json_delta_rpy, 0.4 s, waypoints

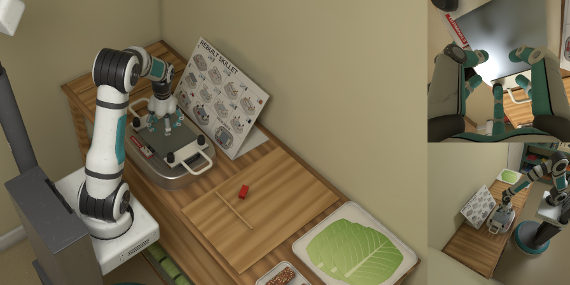R 456 279 179, 0 1 -100, 24 -97 -1, 61, tips 0 -39 146, 37 -12 147, 23 31 147, -23 31 147, -37 -12 146. Base. Camera -269 -794 1556, 44 49 -75, 77 -64 4

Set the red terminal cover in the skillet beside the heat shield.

{"arm": {"position": {"x": 44.4, "y": -132.8, "z": -18.9}, "rotation": {"roll": -0.5, "pitch": 0.2, "yaw": 6.6}, "thumb": {"thumb_x": 0.0, "thumb_y": -0.1, "thumb_z": 0.0}, "index": {"index_x": 0.2, "index_y": 0.1, "index_z": -0.1}, "middle": {"middle_x": 0.0, "middle_y": 0.2, "middle_z": -0.1}, "ring": {"ring_x": -0.2, "ring_y": 0.1, "ring_z": -0.1}, "little": {"little_x": -0.1, "little_y": -0.1, "little_z": -0.1}}}
